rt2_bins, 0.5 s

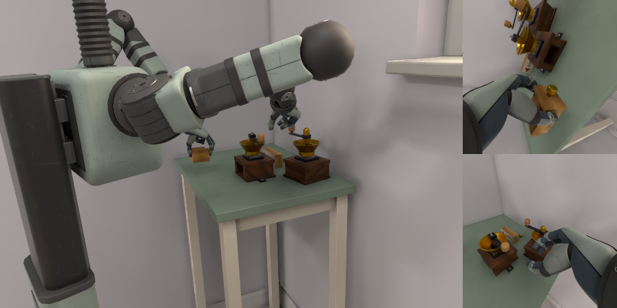R 504 -64 204, 2 64 -76, 100 -3 -1, 25, tips 13 21 104, 20 58 105, 5 58 105, -8 34 55. L 421 230 86, 7 23 -97, -93 37 2, 51, tips 12 -8 105, 20 -72 105, 5 -72 105, -8 -36 47. Base. Camera -209 -808 429, 57 77 -28, 79 -61 -7

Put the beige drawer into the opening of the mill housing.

0 128 128 128 128 128 128 176 128 128 128 128 128 128 128 128 128 128 128 128 123 110 129 124 130 56 140 128 128 128 128 128 128 128 128 128 128 128 128 128 128 128
